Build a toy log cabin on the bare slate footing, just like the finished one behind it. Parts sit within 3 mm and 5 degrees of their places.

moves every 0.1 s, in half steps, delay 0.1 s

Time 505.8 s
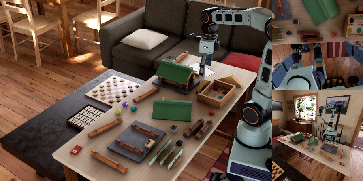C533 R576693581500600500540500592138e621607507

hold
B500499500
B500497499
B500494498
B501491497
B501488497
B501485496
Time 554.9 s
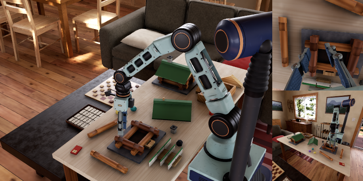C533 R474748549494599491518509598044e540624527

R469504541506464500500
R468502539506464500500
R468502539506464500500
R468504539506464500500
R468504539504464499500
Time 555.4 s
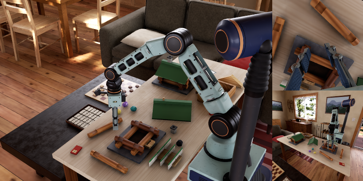C533 R465748560497600495484504599044e534632534

R466506539504464499500
R466508539506464499500
R468508539506464499500
R468510537504464499500
R470514536504468499500
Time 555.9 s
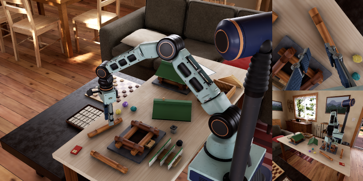C533 R455750571500600498449501586044e528642540

R478520526504476499500
R485526516502484500500
R492518508
R497506503500498502500
hold
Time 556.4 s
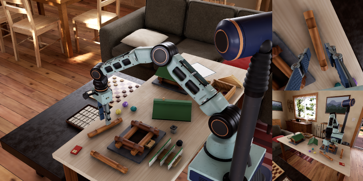C533 R451755576500600500438501578044e524648543

hold
R500516498
R500532498
R500540498
R500536500
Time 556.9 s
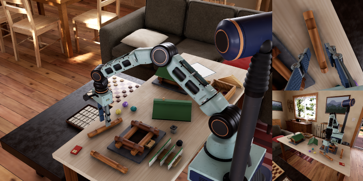C533 R451759575500600500438500578044e523650544

R500532500502498500500
R500528500
R500518498
hold
hold
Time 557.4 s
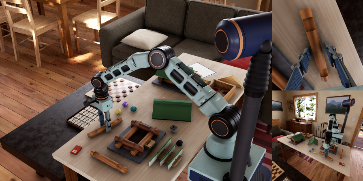C533 R451766575500600501437500578044e521653544

hold
R500500500500500500474
hold
hold
hold
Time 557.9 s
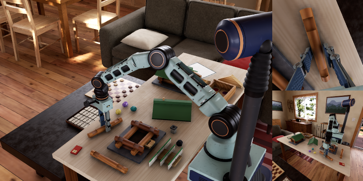C533 R451766575500600501437500578027e521653544

hold
hold
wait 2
R500476500
R502450500
R509426496
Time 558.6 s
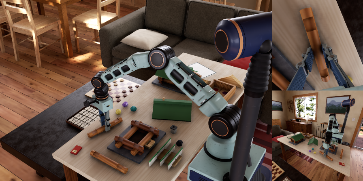C533 R451763575500600501437500578026e523650543

R520420489500496500500
R547438474498486500500
R572464457498480499500
R585484450498476499500
R586490450499476496500
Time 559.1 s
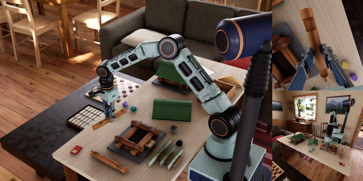C533 R463748568499600501429499571026e536633538

R587498452497476497500
R578506456497478497500
R554516470498484499500
R533520482500492498500
R514514490
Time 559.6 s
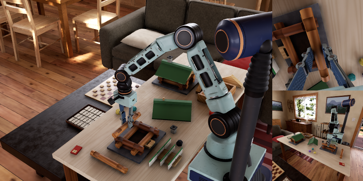C533 R482749557501600500417501556026e546624533

hold
hold
hold
R500508502501500504500
R500518502501500506500
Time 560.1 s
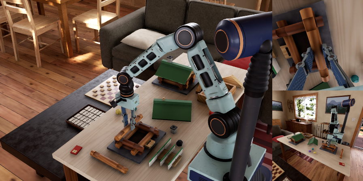C533 R484752557500600500417500556026e546624533

R500520502
R500518500
R500516500
R500514500
hold
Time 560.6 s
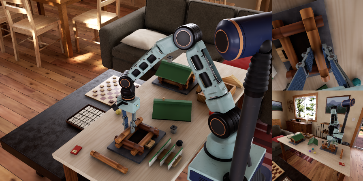C533 R483756557499600500417499556026e545626535

hold
hold
R500502500500498500514
hold
hold
hold
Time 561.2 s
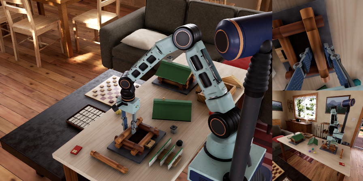C533 R483756557499600500416499555040e544626535

hold
hold
R500474500500502500500
R499448496500504500500
R492442485500516502500
R486452475500528500503
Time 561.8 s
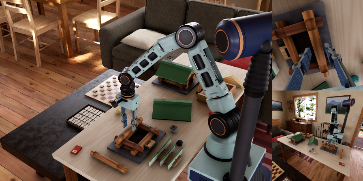C533 R483748556498600501420498559040e548622531

R480474468500534498500
R479492466500536500500
R479500466500538500500
R481500466498538500500
R479500464498538500500
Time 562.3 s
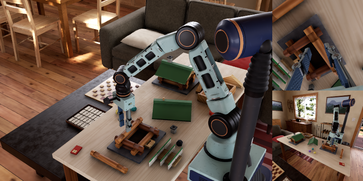C533 R477744546499600500447499585043e545621525

R479500464500538500500
R479500464500538500500
R481500466500538500500
R481500466500538500500
R479500466500538500500
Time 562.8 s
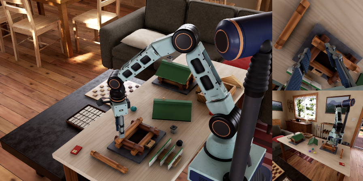C533 R472744536500600501481499598043e541621519

R479500464498538500500
R479500466498538500500
R479500466500538500500
R479502466500538500500
R481504464500538500500
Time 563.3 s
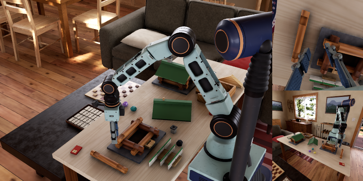C533 R466744526500600500517500599043e536622514

R481508466500538500500
R481514466500536500500
R479518466500538500500
R479522466500536500500
R482528469500534500500
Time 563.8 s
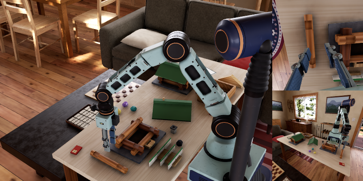C533 R461749517501600500549499587043e530625509

R486532477500526502500
R492534483500518502500
R496522491
R500508498498502500500
hold
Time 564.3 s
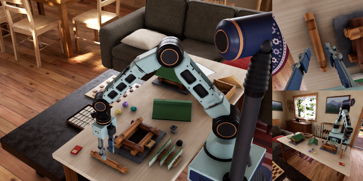C533 R459755514500600500559500581043e526628507

R500498500500500500500
hold
hold
R502518500
R501534498
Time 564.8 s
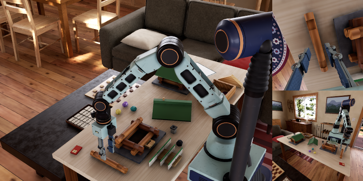C533 R459756514500600500559500581043e525628507

R501540498
R501536498
R502532500
R500528500
R500516500
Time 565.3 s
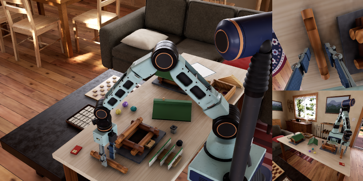C533 R460765513500600500559500581043e520632507

hold
R500500500
R500500500500500500474
hold
hold
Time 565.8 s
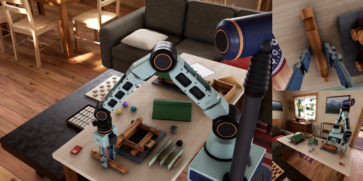C533 R460766513500600500559500581030e520633507

hold
hold
hold
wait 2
R500474500
R500446502
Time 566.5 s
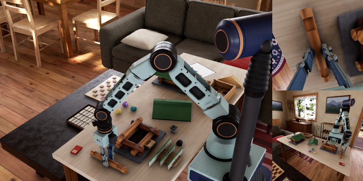C533 R460764513500600500559500581026e521632507

R507422504500506500500
R515416511500516500500
R525434518500526500500
R532462523500534500500
R535478526500536498500
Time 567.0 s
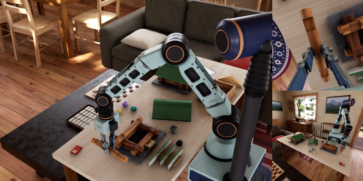C533 R465747517499600500572500569026e533622505

R536480528500538498500
R537486526500538500500
R537490526500538500500
R537492526500538500500
R535496526500538498500
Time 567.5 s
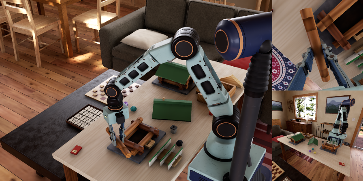C533 R474743524500600500591500542026e541618505

R535500526500536498500
R535500526500538498500
R537500526500538500500
R537500526500536500500
R537500526502538500500
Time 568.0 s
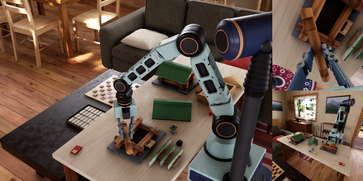C533 R484743531500600499600500505026e545616505

R535500526501538498500
R535504526500538498500
R538508528500538500500
R537508526500536500500
R537510526500536500500
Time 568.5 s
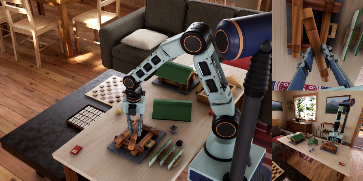C533 R493744538500600500596500473026e549614506

R535512524500536500500
R534516522500534500500
R525522518502528500500
R518526514501518498500
R508516506500508498500
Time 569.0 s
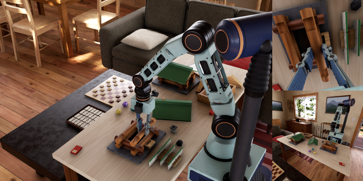C533 R502750544500600500584499445026e548615507

R502506501500502500500
R500500500
hold
R500500500
R500510498
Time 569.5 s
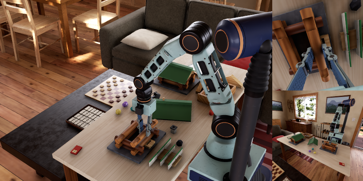C533 R502750544500600500583499444026e548615508

R500520498
R500522500500500502500
R500518500
R500514500
R500510500
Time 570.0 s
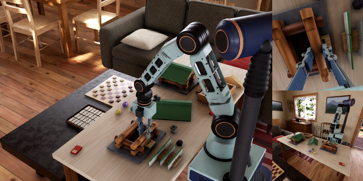C533 R502755544500600500583500444026e545617509

R500506500
hold
hold
R500502500498500500514
hold
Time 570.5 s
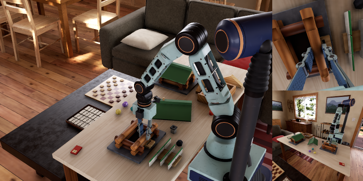C533 R502756544500600500583500444027e544617509

hold
R500500500500500500500
hold
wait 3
R498474500
R491450498500500500503
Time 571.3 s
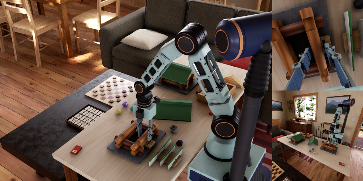C533 R502754544500600499583500444040e545616509

R466444496500498500500
R436454493500496500506
R413474491500496498500
R400492488500494498500
R396500489500494500500
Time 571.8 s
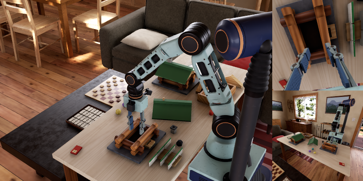C533 R484744542500600499585499447046e541618507

R394500487500494502506
R396500489500494502500
R396502489500494502500
R394504489500494502500
R394508489
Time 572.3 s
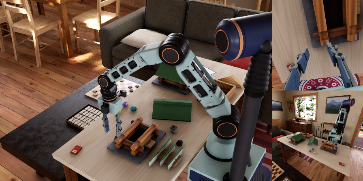C533 R456745539501600499588499452052e524629507

R396514487500496502500
R394518487500494502500
R396518489502494501500
R399520490502494501500
R409534490500494502500
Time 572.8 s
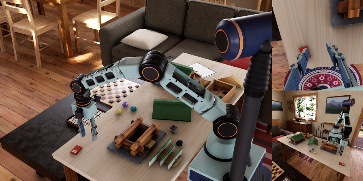C533 R431748536501600500589499455052e506650508

R424548492
R456548497501498504500
R481538499
R494520501
hold
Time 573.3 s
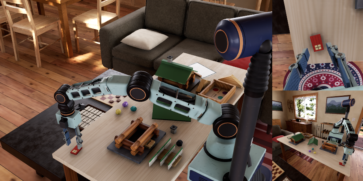C533 R418759534500600500591500458052e498666510

hold
hold
R502518500500502500500
R503534497
R503534497500502498500
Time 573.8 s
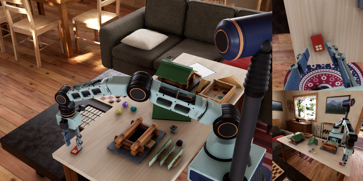C533 R418762534500600500590500457052e498666510

R500522500
R500516500
R500516500
R500510500
R500504500
